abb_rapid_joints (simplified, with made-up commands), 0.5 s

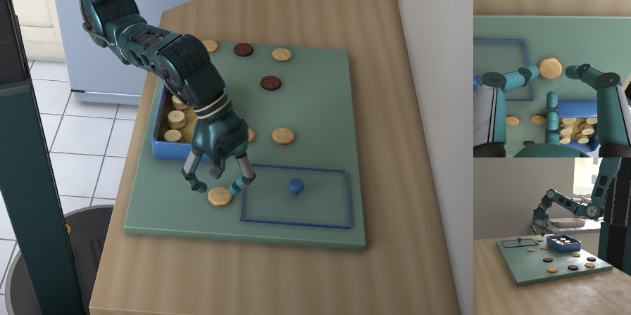R joints 75 6 107 15 -76 159, 211 -368 974, 0 1 -100, -61 79 1, 45, tips 0 -31 153, 27 15 152, -27 15 152. Torso joints 836. Base. Camera -48 -1098 1829, 26 65 -72, 94 -33 4
MoveAbsJ [74.5,6.3,106.8,14.7,-76.4,159.3], v10, fine, tool0;
g_MoveTo 45.0;
Set_thumb [0.0,-30.8,152.5];
Set_index [26.5,15.3,152.2];
Set_middle [-26.8,15.5,152.2];
Set_torso [836.2];
Set_base [0.0,0.0,0.0];

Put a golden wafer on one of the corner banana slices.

MoveAbsJ [74.7,5.7,104.1,15.0,-73.0,158.1], v30, fine, tool0;
g_MoveTo 45.2;
Set_thumb [0.0,-31.2,152.5];
Set_index [26.6,15.0,152.0];
Set_middle [-26.8,15.6,152.1];
